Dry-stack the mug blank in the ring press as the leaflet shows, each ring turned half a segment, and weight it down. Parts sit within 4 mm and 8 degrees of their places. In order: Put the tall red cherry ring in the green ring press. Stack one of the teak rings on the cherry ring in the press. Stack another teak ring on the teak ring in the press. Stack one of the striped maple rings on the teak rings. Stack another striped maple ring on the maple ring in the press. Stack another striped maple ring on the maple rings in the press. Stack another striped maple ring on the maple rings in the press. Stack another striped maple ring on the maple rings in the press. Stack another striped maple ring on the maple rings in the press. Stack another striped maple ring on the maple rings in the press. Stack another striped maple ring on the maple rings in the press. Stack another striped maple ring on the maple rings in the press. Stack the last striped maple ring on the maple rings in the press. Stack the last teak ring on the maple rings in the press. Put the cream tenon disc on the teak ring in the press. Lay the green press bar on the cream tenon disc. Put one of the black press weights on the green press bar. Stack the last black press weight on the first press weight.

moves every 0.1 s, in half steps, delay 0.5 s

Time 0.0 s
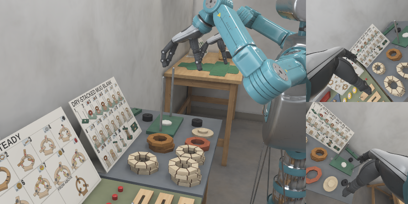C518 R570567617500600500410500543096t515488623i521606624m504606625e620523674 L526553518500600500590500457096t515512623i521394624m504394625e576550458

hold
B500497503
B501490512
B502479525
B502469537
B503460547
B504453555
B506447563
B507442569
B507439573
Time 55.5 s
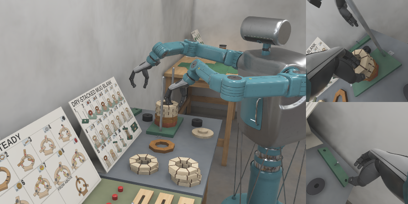C518 R486618682500600500402500518041t515519625i521575625m504575625e557573735 L532628641500600500596500474037t515479624i521427626m504427626e583585566

L518488418500494500500e527492429
L518500399500492500500e539498412
L516508394501490498500e544506415
L505518395501488498500e548512421
L489522395498488499500
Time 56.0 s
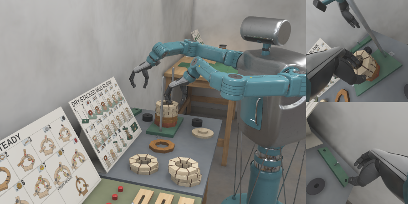C518 R486618682500600500402500518041t515519625i521575625m504575625e557573735 L533625641500600500596500473042t515482624i521424626m504425626e583583565

L478526396498488499500
L467530400500486500500
L459530403500486500500
L454532406500486500500
L452532407500486500500
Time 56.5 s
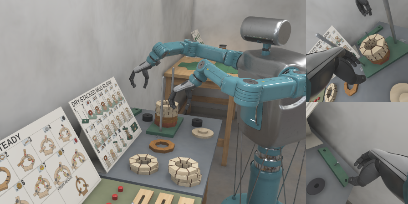C518 R486618682500600500402500518041t515519625i521575625m504575625e557573735 L536624615499600501598501481042t515482624i521424626m504425626e593583544

L449532408500486500500e511508490
L451530408500486500500e508506492
L453530407499486502500e504510495
L457532405497488501500e503512499
L457530405498490499500e498512504
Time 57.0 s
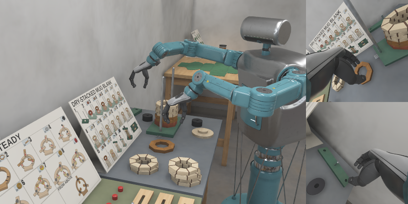C518 R486618682500600500402500518041t515519625i521575625m504575625e557573735 L528632588500600501600500493042t515482624i521424626m504425626e602588533

L462526407500490500500e498510505
L469526412499492502500
L476522426499494502500
L483518444499496502500
L488512468
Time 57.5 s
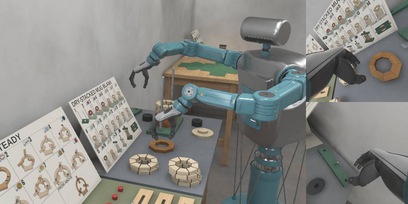C518 R486618682500600500402500518041t515519625i521575625m504575625e557573735 L515640563500600500600500506042t515482624i521424626m504425626e604591531

L496508485
hold
hold
L500500500
hold
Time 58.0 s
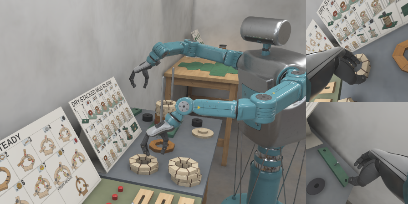C518 R486618682500600500402500518041t515519625i521575625m504575625e557573735 L507646542500600501599500512042t515482624i521424626m504425626e603593533

hold
L500516500t500493500i500507500m500506500
L501532498t500488500i500513500m500512500
L501532498t500487500i500514500m500513500
L500520500t500493500i500508500m500506500
L500510500t500500499i500503499
Lt501490497i499508497m500503498
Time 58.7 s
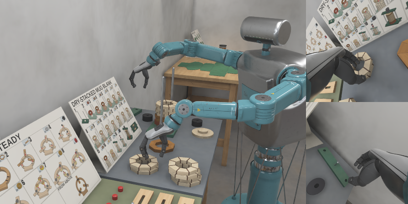C518 R486618682500600500402500518041t515519625i521575625m504575625e557573735 L507648540500600500599500512042t515482624i521424626m504425626e603594534

Lt502480494i499514495m500507497
Lt503474491i499517494m500508496
hold
hold
L502486501t502477492
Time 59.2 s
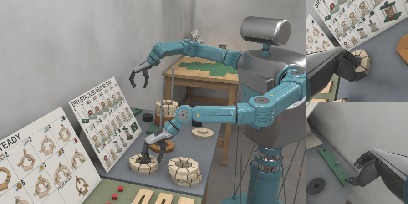C518 R486618682500600500402500518041t515519625i521575625m504575625e557573735 L507653540499600500599501512021t515472625i522436626m504436626e602597534

L504468506i499516494m500507497
L516448524
L532440547t502479493i499515495e520468474
L547448567e525470472
L559462580e524478476
L563470591t502480493m501506498
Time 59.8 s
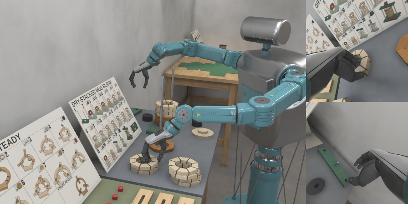C518 R486618682500600500402500518041t515519625i521575625m504575625e557573735 L507652540500600500599500512018t515470624i521438626m504437625e603597534

L561472595
L558472597i499514495
L555472598t502481494
L551470599
L548470600e469482526
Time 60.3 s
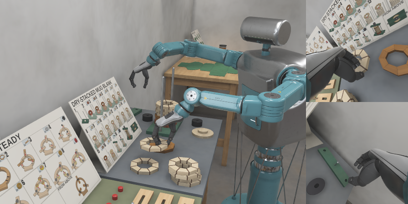C518 R486618682500600500402500518041t515519625i521575625m504575625e557573735 L518639556499600500599501512018t515471624i521437626m504437625e608590528

L547468602e461478535
L545468601e458480541
L540468603e451482553
L536468603e447480562
L529470607e445480576
